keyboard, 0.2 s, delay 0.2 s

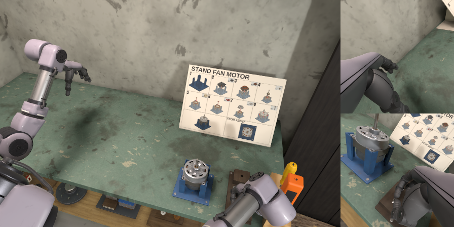R 234 778 436, -21 98 1, 2 0 100, 0, tips 16 36 109, 21 53 110, 5 44 69, -11 40 61, -27 38 56. L -374 574 856, 0 100 0, -44 0 -90, 96, tips 15 12 123, 26 -105 124, 5 -106 125, -16 -106 122, -40 -102 103. Base. Camera 810, 1 64 77, 100 -2 0

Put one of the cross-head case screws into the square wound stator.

R> a1 r10 w1
